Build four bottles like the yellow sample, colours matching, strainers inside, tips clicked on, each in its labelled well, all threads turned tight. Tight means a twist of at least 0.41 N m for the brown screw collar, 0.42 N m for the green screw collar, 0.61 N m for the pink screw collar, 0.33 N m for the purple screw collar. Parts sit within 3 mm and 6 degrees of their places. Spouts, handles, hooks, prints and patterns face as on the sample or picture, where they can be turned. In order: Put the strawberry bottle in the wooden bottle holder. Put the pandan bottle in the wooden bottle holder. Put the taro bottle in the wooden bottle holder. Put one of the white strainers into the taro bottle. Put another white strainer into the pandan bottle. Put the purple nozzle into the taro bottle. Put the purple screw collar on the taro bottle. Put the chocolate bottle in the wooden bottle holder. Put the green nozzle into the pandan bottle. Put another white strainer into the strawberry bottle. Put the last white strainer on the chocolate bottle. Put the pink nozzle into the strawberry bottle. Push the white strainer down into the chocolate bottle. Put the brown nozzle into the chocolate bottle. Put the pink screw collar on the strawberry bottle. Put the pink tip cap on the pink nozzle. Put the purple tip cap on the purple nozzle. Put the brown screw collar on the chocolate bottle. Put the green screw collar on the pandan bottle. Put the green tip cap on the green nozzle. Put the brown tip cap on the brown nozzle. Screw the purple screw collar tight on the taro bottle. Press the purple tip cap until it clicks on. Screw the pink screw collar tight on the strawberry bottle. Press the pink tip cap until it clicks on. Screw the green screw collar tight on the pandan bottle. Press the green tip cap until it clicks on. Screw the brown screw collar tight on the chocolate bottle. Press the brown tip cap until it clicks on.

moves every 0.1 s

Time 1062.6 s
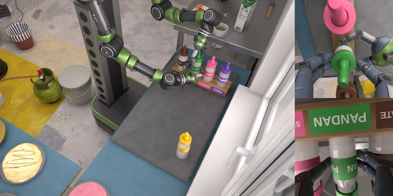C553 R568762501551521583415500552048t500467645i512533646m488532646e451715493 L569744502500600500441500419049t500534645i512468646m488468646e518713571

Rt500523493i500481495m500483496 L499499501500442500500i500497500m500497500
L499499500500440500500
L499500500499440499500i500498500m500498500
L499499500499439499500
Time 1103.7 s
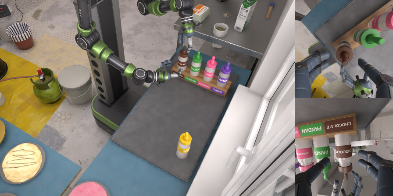C553 R537758497564521574425500566064t500459645i512540647m488540647e419715509 L550732513500600500533500405064t500541646i512460646m488460647e498717590

L499466501
L499479501
L499489501
hold
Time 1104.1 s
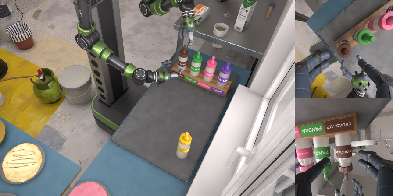C553 R537758497564521574425500566064t500459645i512540647m488540647e419715509 L550723513500600500533500405064t500541646i512460646m488460647e501717585

hold
hold
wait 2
R495499495t500496500i500504500m500504500 L499494501t500504500i500495500m500496500
R490499489t500494500i500506500m500506500 L499487501t500506500i500494500m500494500
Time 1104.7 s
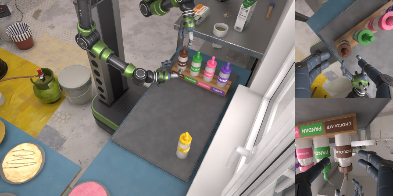C553 R537758497564521574425500566064t500459645i512540647m488540647e419715509 L550723513500600500533500405065t500541646i512460646m488460647e502717585

R483499478i500505500 L499473500m500495500
R477500470 L499461500
R478500469 L499452500
R482500475 L499450501
